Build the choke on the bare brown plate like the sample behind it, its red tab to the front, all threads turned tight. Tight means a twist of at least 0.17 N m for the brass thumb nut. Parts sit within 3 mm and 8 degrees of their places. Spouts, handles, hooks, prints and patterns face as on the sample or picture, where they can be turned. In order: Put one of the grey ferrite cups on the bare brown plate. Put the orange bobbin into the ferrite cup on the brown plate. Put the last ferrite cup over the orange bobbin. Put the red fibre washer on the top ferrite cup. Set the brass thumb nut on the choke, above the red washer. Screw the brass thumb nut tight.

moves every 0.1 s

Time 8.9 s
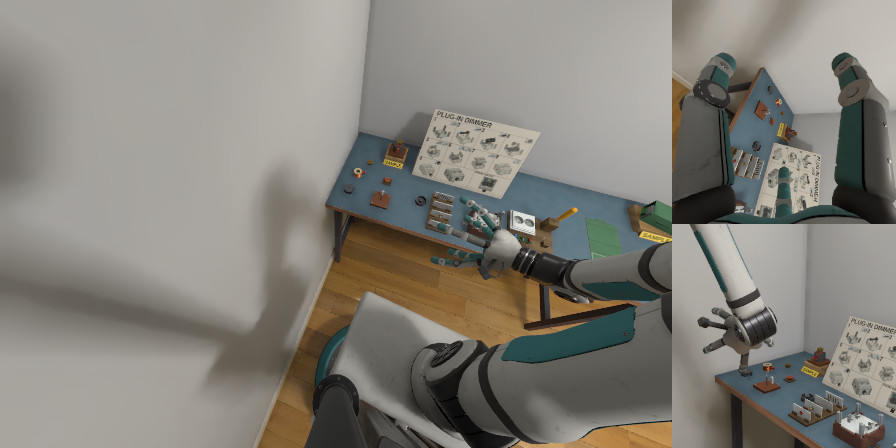C561 R576643324433538564555469577158t500410647i585472647m553573647r447573647l415472647e577531256

R500499499
B503501500
B511505500
B522509500
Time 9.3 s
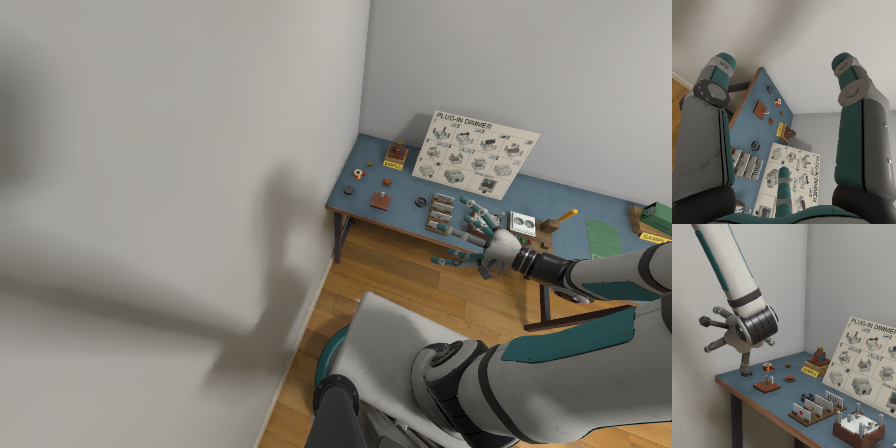C561 R576643325433538564556469577158t500410647i585472647m553573647r447573647l415472647e577531256

B532513500
B540516500
B545518500
B547519500
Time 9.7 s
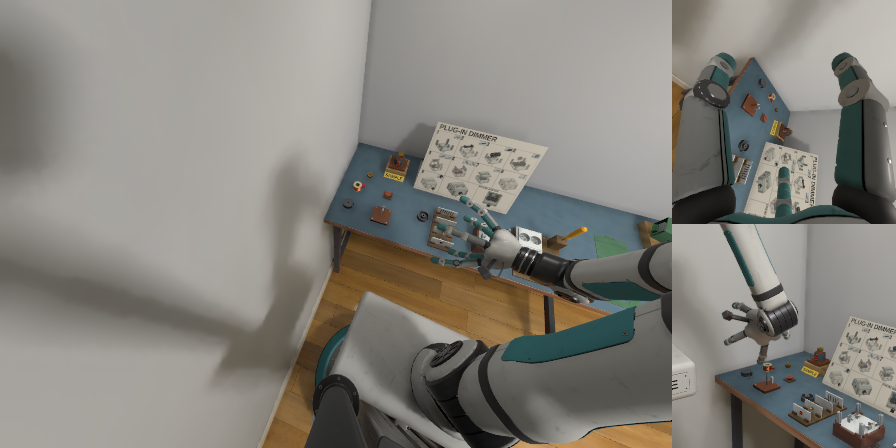C561 R576643324433538564556469577158t500410647i585472647m553573647r447573647l415472647e577531253

B545519500
B542517500
B536514500
B528511500
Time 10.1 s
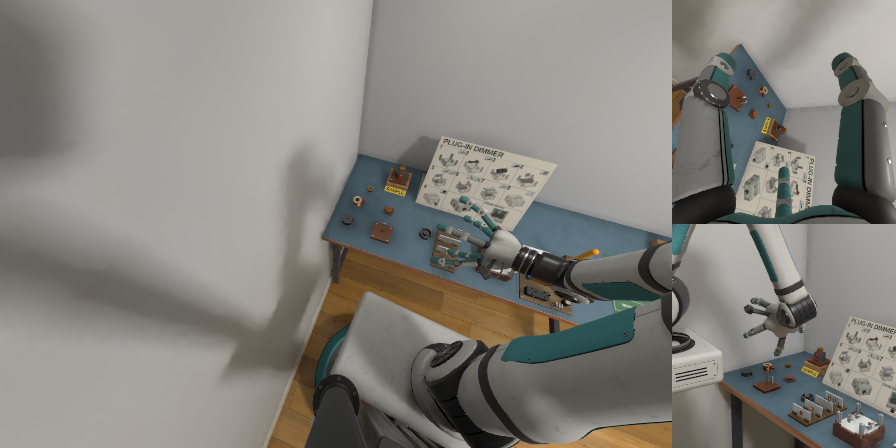C561 R576644324433538563555469577158t500410647i585472647m553573647r447573647l415472647e577531253

B518508500
B508503500
hold
hold
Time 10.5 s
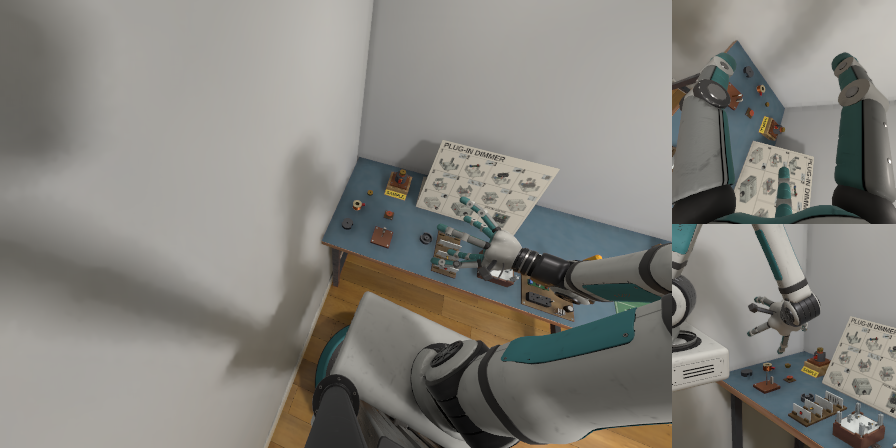C561 R576643324433538564555469577158t500410647i585472647m553573647r447573647l415472647e576531255

hold
hold
hold
hold
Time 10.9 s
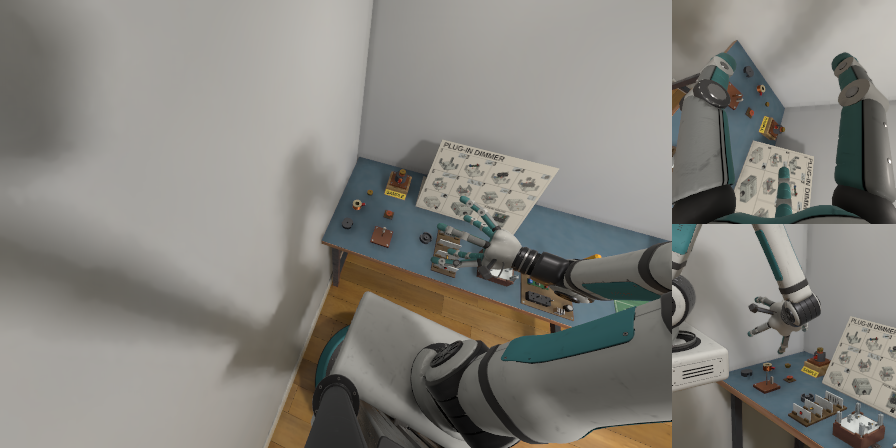C561 R576643324433538564555469577158t500410647i585472647m553573647r447573647l415472647e577531256

hold
R500500499499500499500t500501500i499501500m499499500r501499500l501501500
R500501499497499498500t500505500i495502500m497496500r503496500l505502500
R500502499495498497500t500508500i492502500m495494500r505494500l508502500
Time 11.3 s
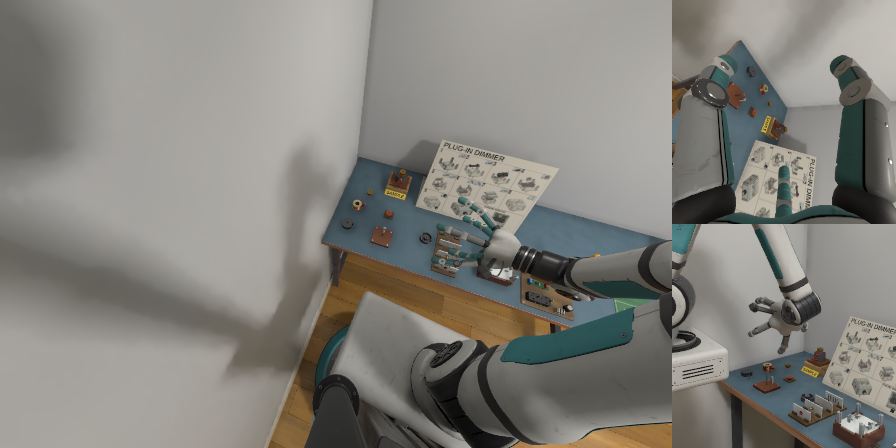C561 R576644324433542562554470579156t500414647i582474647m551570647r449570647l418474647e576531255

R500504500493498496500t500510500i491503500m495492500r505492500l509503500
R499506500490497494500t500510500i491503500m494492500r506492500l509503500
R499507500487496492500t500507500i491503500m494492500r506492500l509503500
R500507501486497490500t500506500i490503500m494492500r506492500l510503500
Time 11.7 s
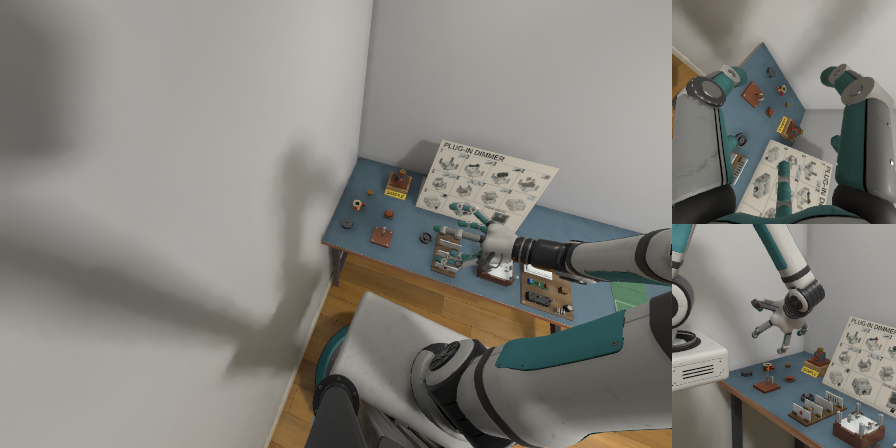C561 R576648325436558550548479585132t500425647i570477647m543560647r457560647l430477647e571529254

R501508502486497489500t500505500i490503500m494491500r506491500l510503500
R502508502486498488500t500506500i490503500m494491500r506491500l510503500
R502509503487500487500t500507500i490503500m494491500r506491500l510503500
R502509503488501486500t500508500i490503500m493491500r507491500l510503500
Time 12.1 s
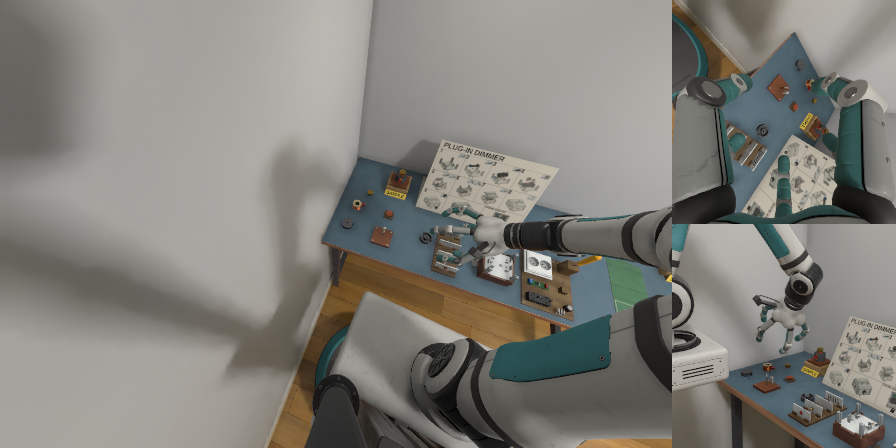C561 R577652326448578535543489589109t500433647i558481647m536549647r464549647l442481647e565528253

R503508503489502485500t500508500i489504500m493491500r507491500l511504500
R504507505490503484500t500508500i489504500m493491500r507491500l511504500
R505507507492504484500t500508500i489504500m493491500r507491500l511504500
R506507508494505483500t500508500i489503500m493491500r507491500l511504500
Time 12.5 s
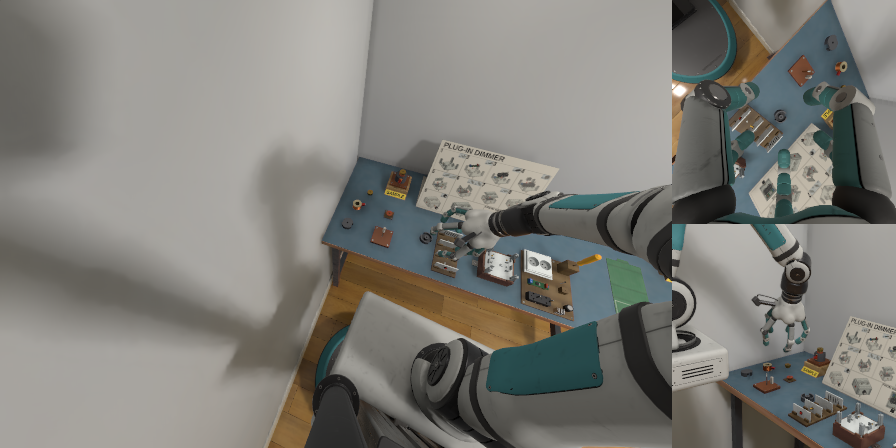C561 R579656328470592525545490589084t500444647i545486647m527538647r473538647l455486647e560527251

R506507509496507483500t500509500i489503500m493490500r507490500l511503500
R506507512500508484500t500510500i494502500m497495500r503495500l506502500
R506506514503508485500t500511500i494502500m497495500r503495500l506502500
R504504514504507487500t500511500
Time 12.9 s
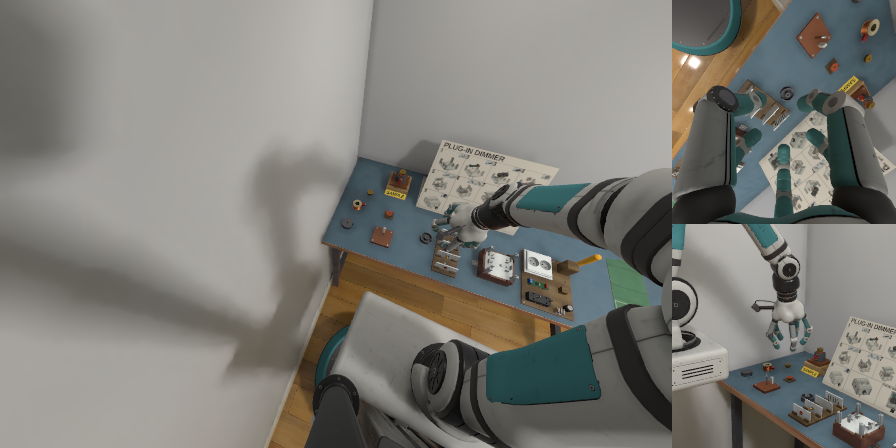C561 R582659334494596527551480584066t500455647i537488647m523531647r477531647l463488647e558527251

R503502513506507490500t500506500
R502502511507506493500t500506500
R501501510506505495500t500504498i495502498m497496498r503496498l505502498
R501503509504504497500t500503500i499500500m499499500r501499500l501500500
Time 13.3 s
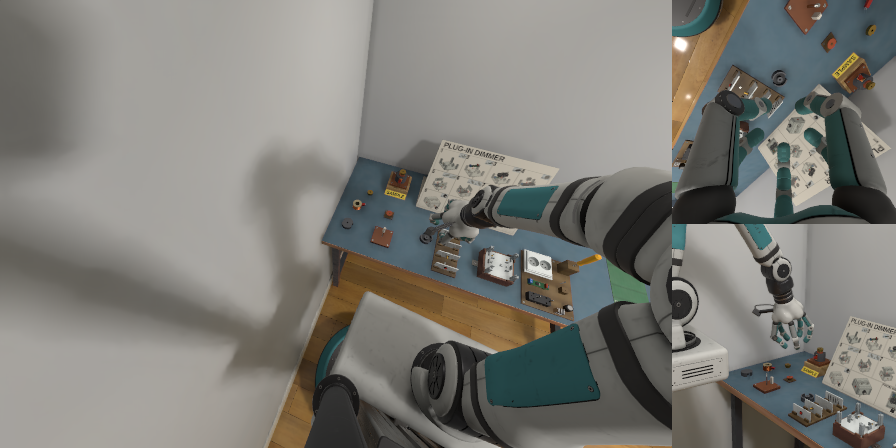C561 R583660340509593536555466576053t500464646i532489646m520527646r480527646l468490646e557527252

R501508509502503498500t500501500
R503516513499503500500
R504525516495504501500i501500500
R506534519491505502500l499500500
